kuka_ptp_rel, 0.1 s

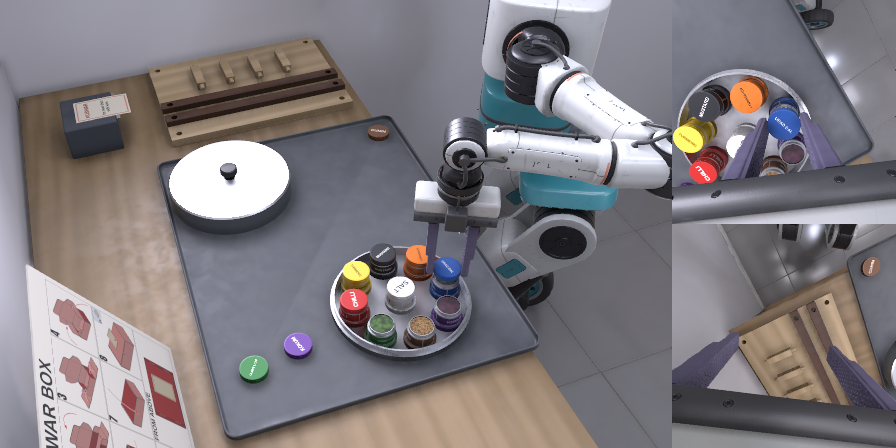R joints 125 17 -107 67 -57 98 -133, 514 -107 253, 0 0 -100, 0 100 0, 128. L joints 86 136 -80 130 97 -94 91, 137 522 73, 0 0 -100, -99 -12 0, 46. Torso joints 268. Base. Camera 100 1378 983, 19 -69 -69, -97 -25 -1

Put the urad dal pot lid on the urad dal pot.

L: PTP_REL {A1 -0.08, A2 0.10, A3 -1.30, A4 0.15, A5 -0.81, A6 1.09, A7 -0.05}
L: GRIP(35.9)
